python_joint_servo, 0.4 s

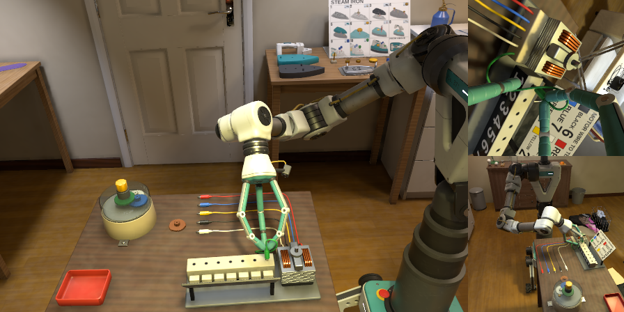R joints 52 16 -46 92 -101 79 139, 491 190 87, -10 73 -68, -4 68 73, 27, tips 0 -47 199, 7 1 196, -6 1 195. Torso joints 289. Camera 506 773 719, 6 -83 -56, -100 -5 -4
arm.servo_j([0.903, 0.279, -0.807, 1.614, -1.767, 1.387, 2.432])
arm.gripper.move(0.027)
arm.move_thumb(0.000, -0.047, 0.199)
arm.move_index(0.007, 0.001, 0.196)
arm.move_middle(-0.006, 0.001, 0.195)
torso.move(0.289)

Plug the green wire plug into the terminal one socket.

arm.servo_j([0.883, 0.287, -0.813, 1.605, -1.773, 1.371, 2.407])
arm.gripper.move(0.015)
arm.move_index(-0.005, -0.001, 0.191)
arm.move_middle(0.007, -0.001, 0.190)
